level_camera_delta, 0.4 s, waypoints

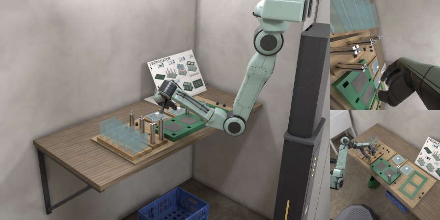R 32 854 1928, 50 70 51, -71 -1 71, 28, tips 19 33 148, 31 79 150, 8 80 150, -14 48 79. Base. Camera 1913, 0 41 91, 100 0 0

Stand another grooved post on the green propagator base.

R447523452498500500499t500500500r500500500
